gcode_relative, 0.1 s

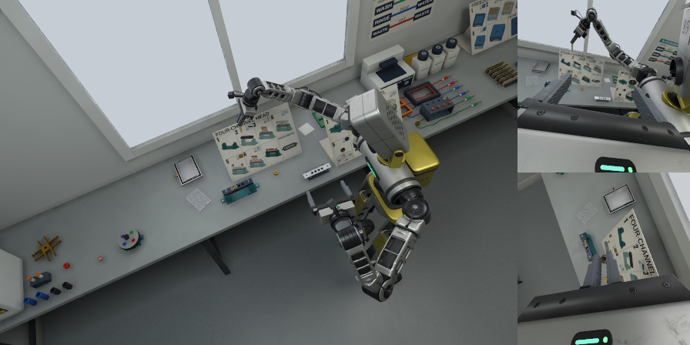R 539 -450 409, 52 -2 -86, -5 -100 0, 11. L 346 99 559, -5 -97 -25, -100 4 3, 110. Base. Camera 586 653 1629, -4 -55 -83, -95 28 -15

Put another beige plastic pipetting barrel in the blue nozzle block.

T1 G91 G1 X0.0 Y0.0 Z0.0 A0.0 B0.0 C0.0 S0.0
M100 (base) 4.5 0.3 2.1
